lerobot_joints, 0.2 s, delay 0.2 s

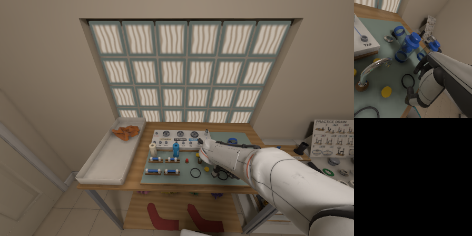R joints -18 -7 140 -65 59 95, 450 -5 47, -1 0 -100, 50 -87 -1, 32, tips 22 30 159, 22 104 161, 9 62 106, -14 57 94, -30 55 85. Torso joints 494. Base. Camera 27 173 697, 80 16 -58, 19 -98 0
{"j1.pos": -18.0, "j2.pos": -6.7, "j3.pos": 139.7, "j4.pos": -65.0, "j5.pos": 59.5, "j6.pos": 95.1, "grip.pos": 23, "thumb_x.pos": 22.4, "thumb_y.pos": 29.7, "thumb_z.pos": 159.0, "index_x.pos": 22.4, "index_y.pos": 103.6, "index_z.pos": 160.9, "middle_x.pos": 8.9, "middle_y.pos": 61.7, "middle_z.pos": 105.5, "ring_x.pos": -13.7, "ring_y.pos": 57.2, "ring_z.pos": 94.2, "little_x.pos": -30.1, "little_y.pos": 55.2, "little_z.pos": 85.1, "t1.pos": 494.2, "forward.pos": 0.0, "left.pos": 0.0, "turn_left.pos": 0.0}

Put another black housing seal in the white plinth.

{"j1.pos": -16.8, "j2.pos": -5.5, "j3.pos": 139.4, "j4.pos": -64.3, "j5.pos": 57.4, "j6.pos": 95.4, "grip.pos": 23, "thumb_x.pos": 22.3, "thumb_y.pos": 29.6, "thumb_z.pos": 159.0, "index_x.pos": 22.3, "index_y.pos": 104.0, "index_z.pos": 160.9, "middle_x.pos": 8.9, "middle_y.pos": 61.7, "middle_z.pos": 105.8, "ring_x.pos": -13.7, "ring_y.pos": 57.3, "ring_z.pos": 94.3, "little_x.pos": -29.5, "little_y.pos": 55.2, "little_z.pos": 85.1, "t1.pos": 494.2, "forward.pos": 0.0, "left.pos": -0.1, "turn_left.pos": 0.0}
